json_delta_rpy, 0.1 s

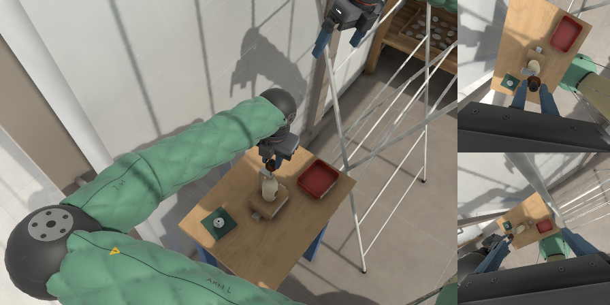R 662 -180 457, 14 22 -97, -14 -96 -24, 110. L 626 49 245, 0 0 -100, -95 -32 0, 25. Camera 266 428 1100, 45 -31 -84, -64 -77 -6

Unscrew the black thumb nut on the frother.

{"left": {"position": {"x": 0.4, "y": 0.4, "z": -0.9}, "rotation": {"roll": 0.0, "pitch": 0.1, "yaw": -11.5}}}
